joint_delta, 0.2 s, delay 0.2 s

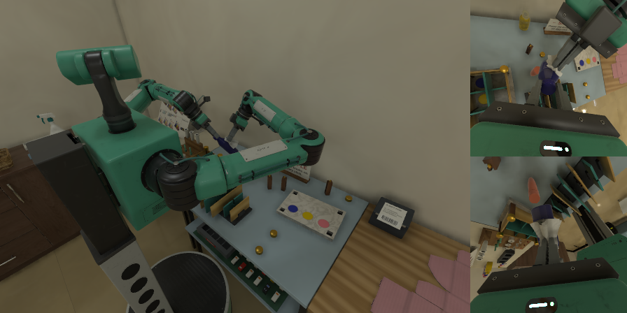R joints 90 27 -83 97 -56 89 114, 485 -12 271, -47 30 -83, -65 -75 10, 3. L joints 98 40 -84 138 74 -70 -95, 438 34 293, 38 -44 -82, -35 -88 31, 29. Torso joints 657. Base. Camera -124 -667 772, 58 59 -56, 69 -72 -6

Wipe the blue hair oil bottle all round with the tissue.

R505493490502506496501501 L501500493500495507444471 T502 B500500500
